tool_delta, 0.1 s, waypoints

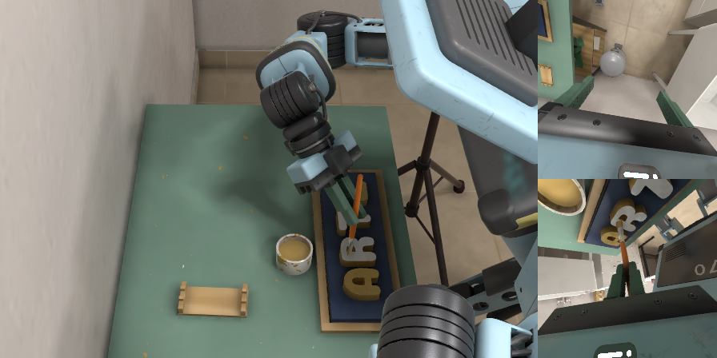R 151 882 743, 51 70 -51, 70 0 71, 9. L 124 686 275, 0 100 0, 2 0 -100, 110. Base. Camera 1016, 1 73 68, 100 -2 0

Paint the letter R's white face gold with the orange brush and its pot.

R501494500499501501491 L500500500 B500500500
